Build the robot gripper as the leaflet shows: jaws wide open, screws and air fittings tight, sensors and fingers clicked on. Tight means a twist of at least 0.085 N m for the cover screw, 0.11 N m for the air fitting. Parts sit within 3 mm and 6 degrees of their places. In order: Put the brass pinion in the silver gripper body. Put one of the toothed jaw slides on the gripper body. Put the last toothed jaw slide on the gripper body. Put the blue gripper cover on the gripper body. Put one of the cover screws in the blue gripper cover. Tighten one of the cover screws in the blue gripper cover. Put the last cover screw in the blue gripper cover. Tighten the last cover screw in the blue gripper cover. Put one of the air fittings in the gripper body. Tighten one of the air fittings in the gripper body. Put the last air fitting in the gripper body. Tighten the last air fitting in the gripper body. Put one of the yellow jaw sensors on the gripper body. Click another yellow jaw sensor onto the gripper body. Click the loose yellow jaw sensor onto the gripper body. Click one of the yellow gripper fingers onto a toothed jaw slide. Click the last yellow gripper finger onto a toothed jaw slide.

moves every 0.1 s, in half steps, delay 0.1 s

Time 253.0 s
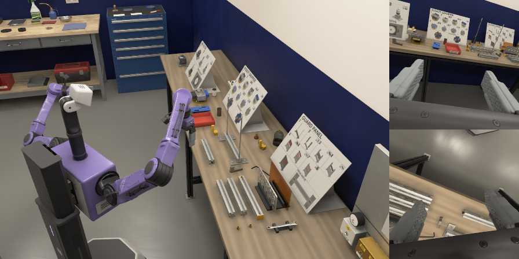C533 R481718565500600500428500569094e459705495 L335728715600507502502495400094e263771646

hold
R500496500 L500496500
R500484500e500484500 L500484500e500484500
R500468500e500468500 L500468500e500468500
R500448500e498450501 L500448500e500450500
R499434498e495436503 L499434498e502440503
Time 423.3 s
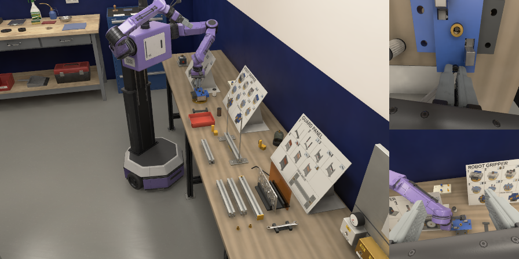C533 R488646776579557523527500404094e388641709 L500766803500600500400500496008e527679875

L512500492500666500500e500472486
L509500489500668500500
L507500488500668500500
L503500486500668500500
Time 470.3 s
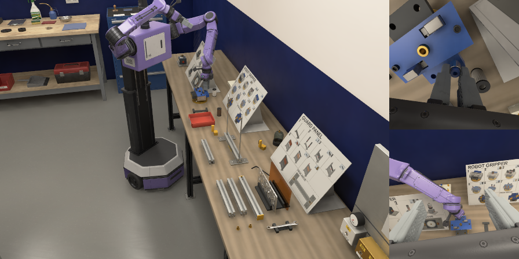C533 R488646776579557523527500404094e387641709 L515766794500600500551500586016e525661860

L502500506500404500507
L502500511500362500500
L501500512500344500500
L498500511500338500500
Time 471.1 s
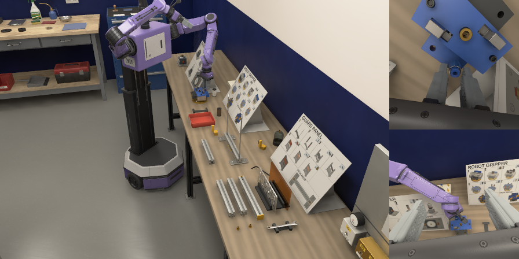C533 R488646776579557523527500404094e387641709 L515766796500600500427500569023e526665865

L489500505500334500500
L488500501500336500500
L487500499500336500500
L489500495500336500500
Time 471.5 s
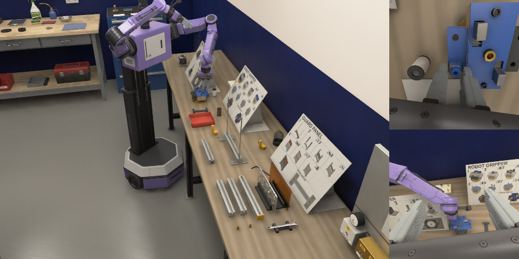C533 R488646776579557523527500404094e387641709 L513766797500600500401500488023e527668868

L492500496502342499500
L494500494500384500500
L496500498500438500477
L501500502500518500500
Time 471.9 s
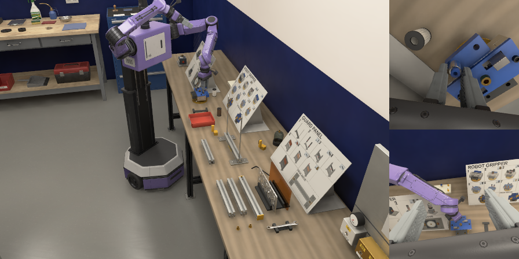C533 R488646776579557523527500404094e387641709 L512766796500600500433500426023e527671868

L505500504500586500500
L508500504500632500500
L511500505500654500500
L511500502500662500500
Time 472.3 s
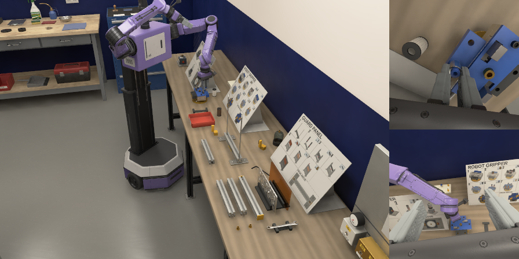C533 R488646776579557523527500404094e387641709 L512766796500600500417500444016e527670868

L510500501500664500500
L511500498500664500500
L509500496500664500500
L510500493500666500500
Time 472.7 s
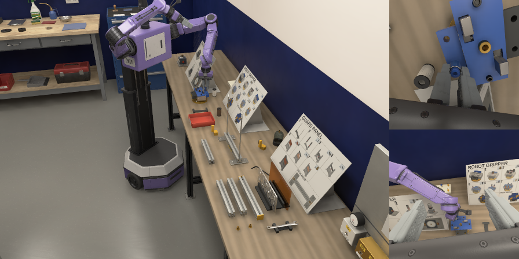C533 R488646776579557523527500404094e387641709 L514766796500600500407500537016e526666866

L507500493500666500500
L506500491500666500500
L503500491500664500500
L501500490500664500500
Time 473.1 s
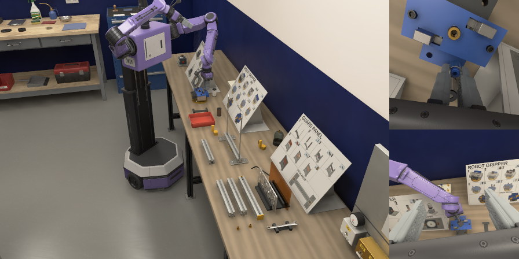C533 R488646776579557523527500404094e387641709 L515766795500600500459500591016e526663864

L501500490500656500500
L500500493500616500500
L499500496500562500510
L501500502500482500507
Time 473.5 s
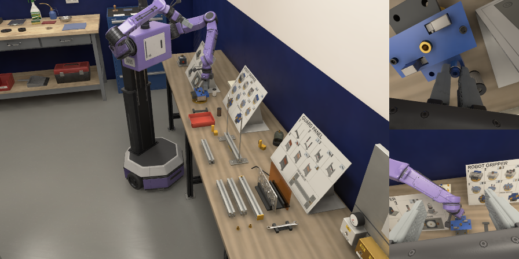C533 R488646776579557523527500404094e387641709 L515766794500600500539500592016e525661861

L502500506500414500500
L501500509500368500500
L499500510500346500500e506518523
L498500511500340500500e506520523
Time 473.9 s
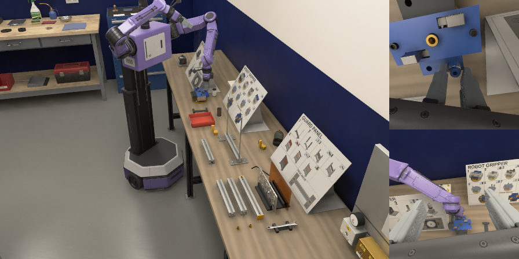C533 R488646776579557523527500404094e387641709 L515766795500600500505500600023e525662862

L495500511500336500500e506522523
L494500509500336500500
L491500508500334500500
L492500506500336500500
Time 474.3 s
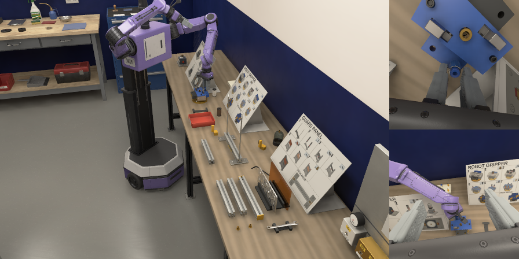C533 R488646776579557523527500404094e387641709 L515766796500600500435500576023e526665865

L489500505500334500500
L488500501500336500500
L489500498500334500500
L489500495500336500500
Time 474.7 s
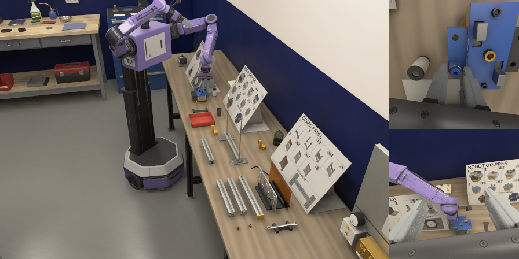C533 R488646776579557523527500404094e387641709 L513766797500600500401500488023e526668867

L491500494500342500500
L495500496500384500500
L496500498500438500476
L501500502500518500500
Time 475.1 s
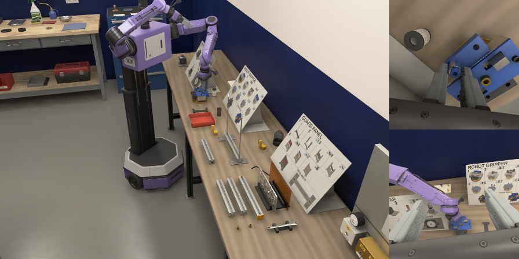C533 R488646776579557523527500404094e387641709 L512766796500600500437500422022e527671868

L505500504500586500500
L508500504500632500500
L511500505500654500500
L511500502500662500500
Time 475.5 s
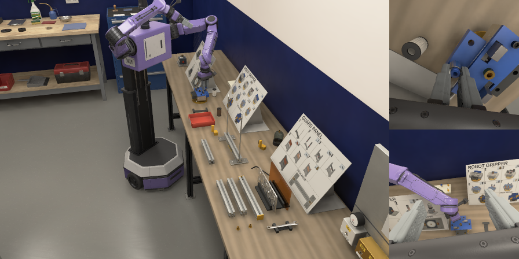C533 R488646776579557523527500404094e387641709 L513766796500600500412500453016e527670868

L510500501500664500500
L511500498500664500500
L509500496500664500500
L510500493500666500500
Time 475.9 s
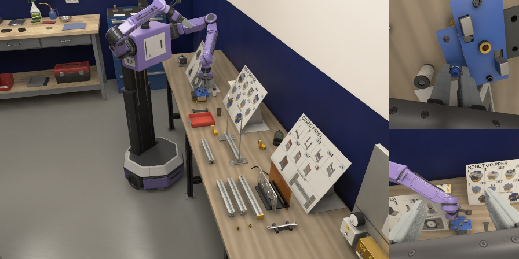C533 R488646776579557523527500404094e387641709 L514766796500600500407500537016e526666866

L507500493500666500500
L506500491500666500500
L503498491500666500500
L501498490500666500500
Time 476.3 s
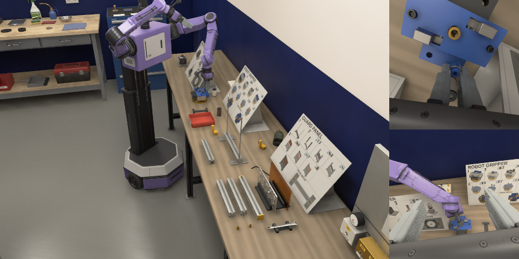C533 R488646776579557523527500404094e387641709 L515766795500600500469500595017e526663863

L498498489500658500500
L498500494500618500500
L499500496
hold
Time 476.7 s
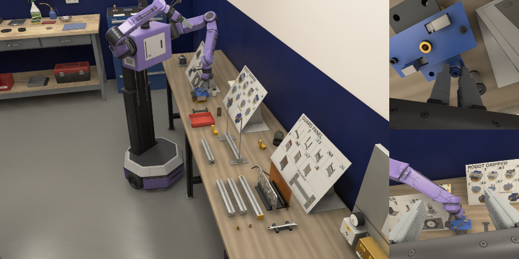C533 R488646776579557523527500404094e387641709 L515766794500600500543500590017e525661860

L500500500500512500500
hold
hold
hold
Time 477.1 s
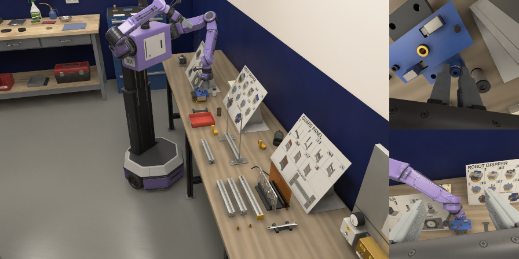C533 R488646776579557523527500404094e387641709 L515766794500600500551500586017e525661860

L501500504500452500510
L502500506500402500507
L502500511500360500500
L499500510500344500500e507520524
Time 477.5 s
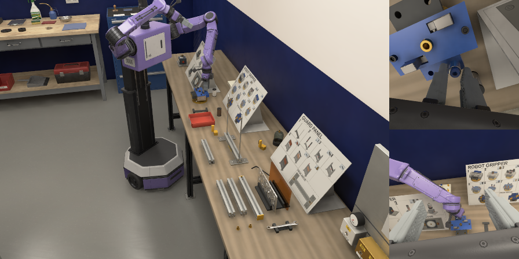C533 R488646776579557523527500404094e387641709 L515766794500600500525500597024e525661861

L498500511500338500500
L497500509500336500500
L494500509500336500500
L493500507500336500500
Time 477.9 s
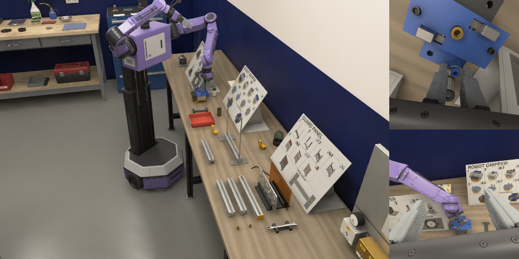C533 R488646776579557523527500404094e387641709 L515766796500600500444500583024e526664864

L492498506500336500500
L489500505500334500500
L488500501500334500500
L487500499500334500500
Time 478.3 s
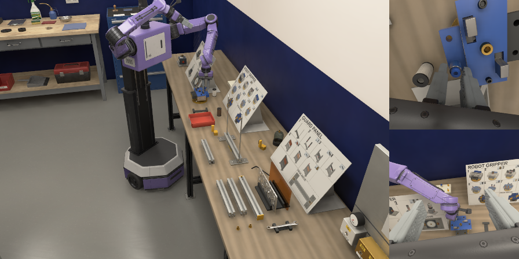C533 R488646776579557523527500404094e387641709 L514766797500600500400500510024e526667867

L489500495500336500500
L491500494502344499500
L495500496502384499500
L496500498500438500476
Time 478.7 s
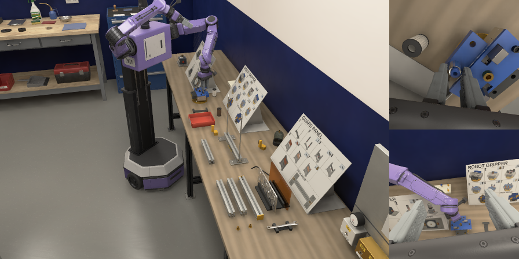C533 R488646776579557523527500404094e387641709 L512766796500600500428500431024e527670868

L501500502500518500500
L505500504500586500500
L508500504500632500500
L511500505500654500500
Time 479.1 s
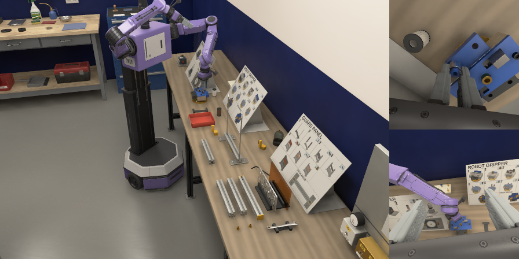C533 R488646776579557523527500404094e387641709 L512766796500600500423500436017e527670868

L509500503500662500500
L511498502500666500500
L512498499500666500500
L511498498500666500500
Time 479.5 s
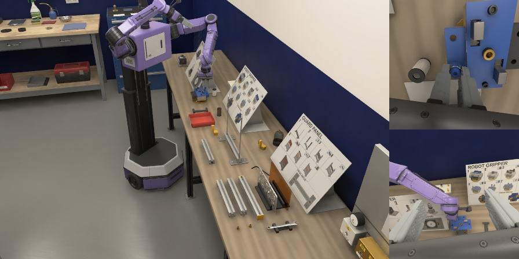C533 R488646776579557523527500404094e387641709 L514766797500600500400500505017e526667867

L510498493500666500500
L508500490500666500500
L505500489500666500500
L502500489500666500500
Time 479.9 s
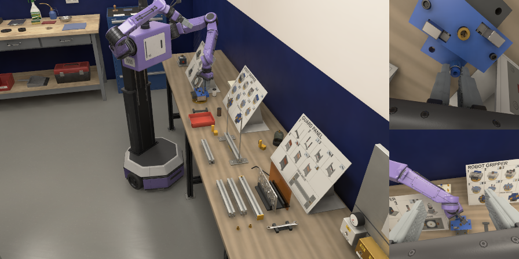C533 R488646776579557523527500404094e387641709 L515766796500600500449499586017e526664864

L501500490498666501500
L498500489498658501500
L500500493500618500500
L499500496500570500500
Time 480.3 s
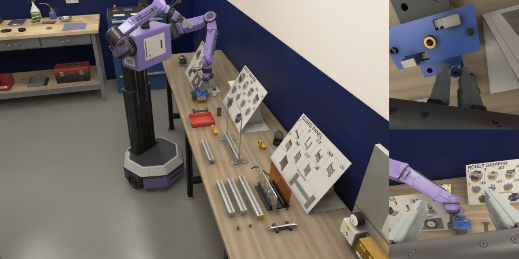C533 R488646776579557523527500404094e387641709 L515766794500600500531500595017e525661861

L499500498500532500500
hold
hold
hold
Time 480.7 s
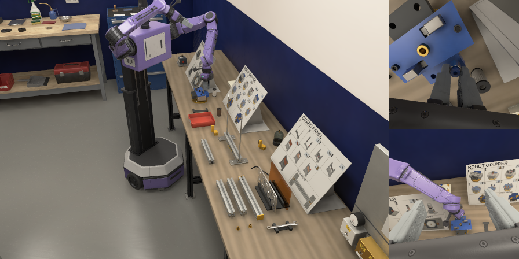C533 R488646776579557523527500404094e387641709 L515766794500600500550500586017e525661860

L500500500500502500510
L500500500500500500507
hold
L500498500500500500500
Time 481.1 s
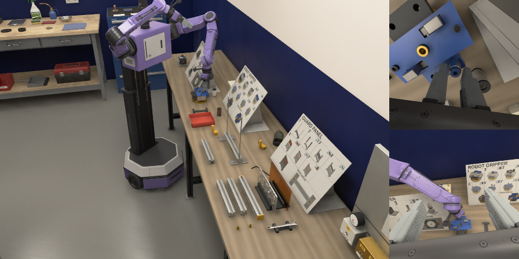C533 R488646776579557523527500404094e387641709 L515766794500600500551500586024e525661860

L500494500
L500470500
L504440499500498500500
L518410498499492498500
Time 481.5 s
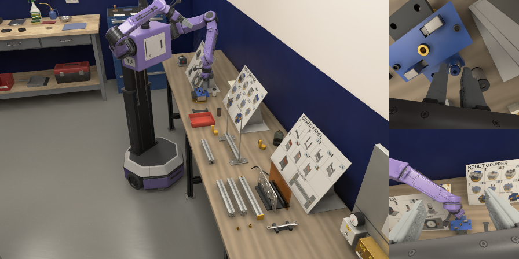C533 R488646776579557523527500404094e387641709 L515764794500600500551500586024e525660860

L540392495495482496503
L578390494493466493500
L614396494489450491500
L642410504489436491500
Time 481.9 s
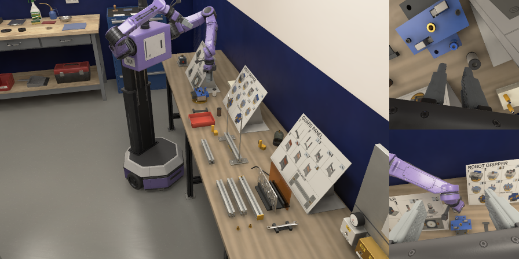C533 R488646776579557523527500404094e387641709 L520751793502600498544501590027e523654867

L656424518488428493504
L660446542489422498500
L657468566491420501500
L648498589493422504500
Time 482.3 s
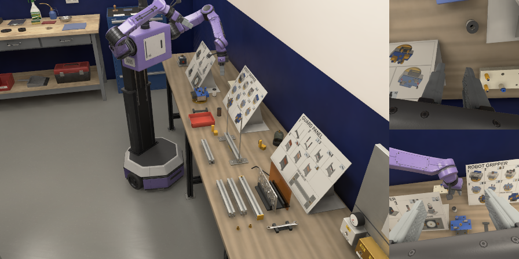C533 R488646776579557523527500404094e387641709 L546737796507600493505507600031e521652875

L636526607497426507503
L617552622501432509500
L600568633504436509500
L583580639507442510500
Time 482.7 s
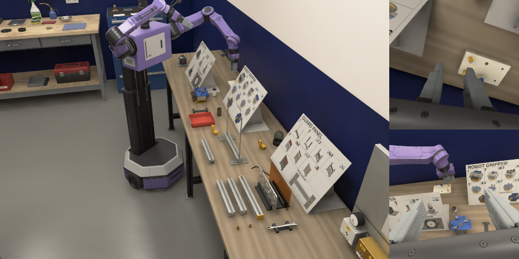C533 R488646776579557523527500404094e387641709 L564739810506600493470508595034e521657882

L570588641508448509500
L554592625507458507500
L541594602506466506503
L525590567505478504500
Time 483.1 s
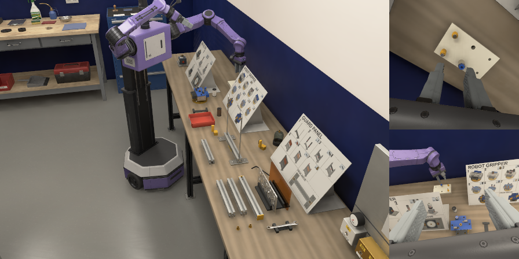C533 R488646776579557523527500404094e387641709 L577754833501600498442502581034e522664888

L514580539
L505556518
hold
hold
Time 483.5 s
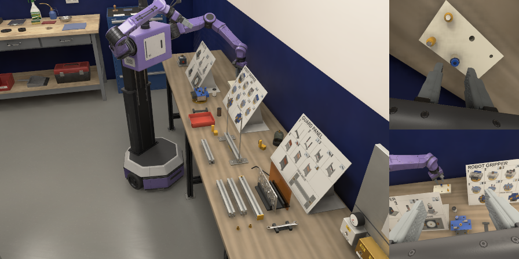C533 R488646776579557523527500404094e387641709 L579766839500600500436500577037e523670887

L500502500
hold
hold
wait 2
L500516500500498500500
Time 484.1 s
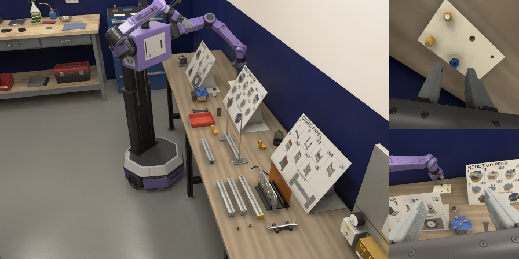C533 R488646776579557523527500404094e387641709 L579766840500600500436500577037e523671887

L500532500
L500542500
L500542500
L500536500
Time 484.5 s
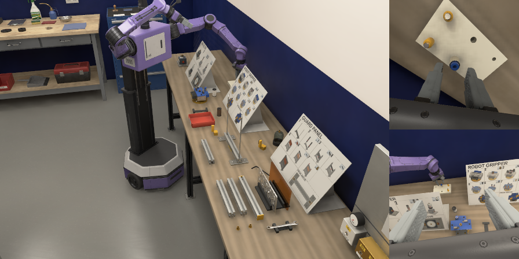C533 R488646776579557523527500404094e387641709 L579769840500600500435500576037e524672886

L500526500
L500516500
hold
hold
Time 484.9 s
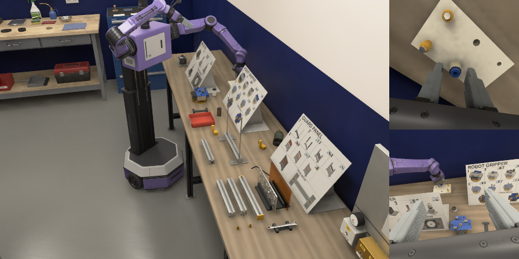C533 R488646776579557523527500404094e387641709 L580775840500600500435500576037e525674884

hold
L500500500500500500463
hold
hold
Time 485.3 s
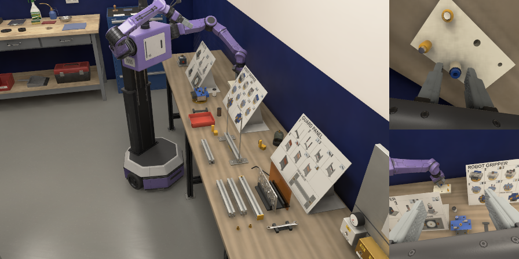C533 R488646776579557523527500404094e387641709 L580775840500600500435500576037e525675884

hold
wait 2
L500472500
L500444500
L498412497500498500500
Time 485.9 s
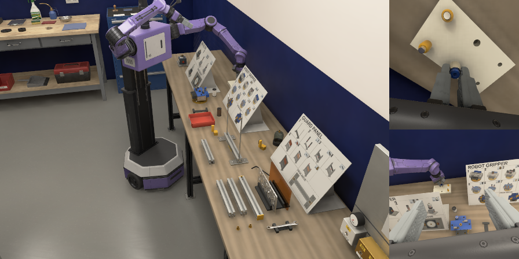C533 R488646776579557523527500404094e387641709 L580775840500600500435500576016e525674884

L494396492500496500500
L492386484500494500500
L489384473501488502500
L484390458501482502500
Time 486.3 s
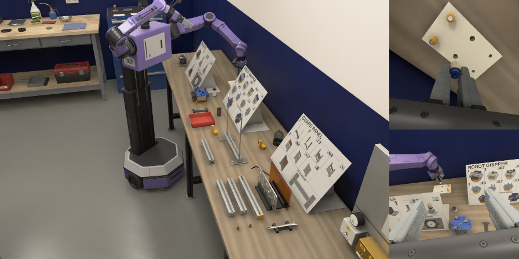C533 R488646776579557523527500404094e387641709 L579760839501600499434501575016e522668889

L477398441501474502500
L466414412501462502500
L454432384501450502500
L441456364500440500500
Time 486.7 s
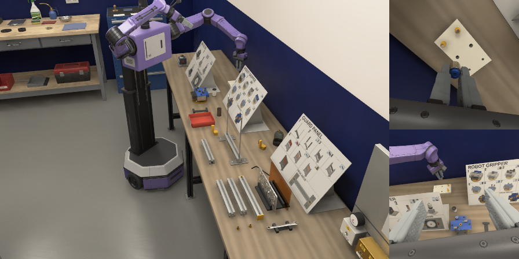C533 R488646776579557523527500404094e387641709 L576744831500600500425500567016e521662888

L430476355500434500500
L411492360500430500500
L395498371500426500500
L375500391500426500500
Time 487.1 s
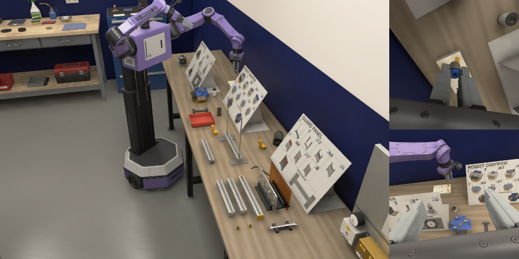C533 R488646776579557523527500404094e387641709 L567739809500600501408500538016e523657876

L361500410497426499500
L348500430497430499500
L342502447498432501500
L341514457500436500500
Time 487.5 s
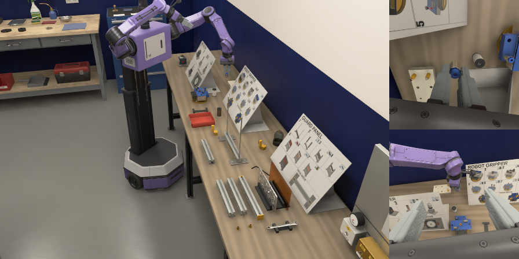C533 R488646776579557523527500404094e388641709 L547739794500600500400500500016e522654868

L349532464500440500500
L373550472500450500500
L403566480498462501500
L435578488498474501500
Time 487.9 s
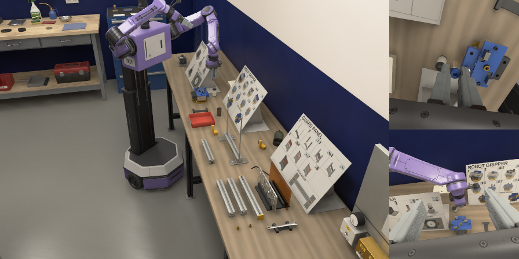C533 R488646776579557523527500404094e388641709 L524742787501600501405501468016e522652863

L460586493498484501500
L479584497
L490574499
L496550501
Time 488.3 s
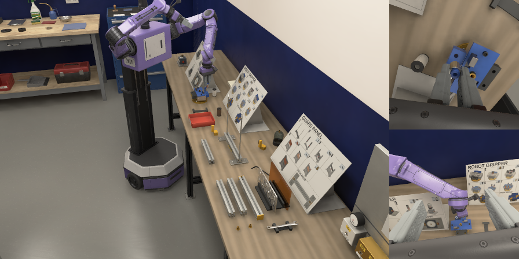C533 R488646776579557523527500404094e387641709 L516753785500600500409500458016e523657857

hold
hold
L500502500
Le497494495
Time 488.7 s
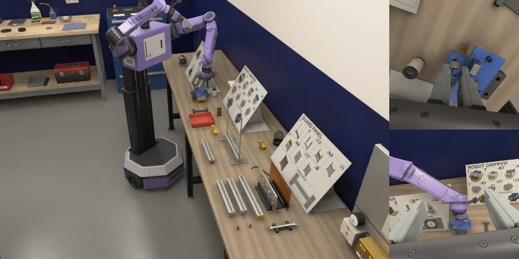C533 R488646776579557523527500404094e387641709 L515761785500600500410500457016e524660855

hold
hold
hold
hold
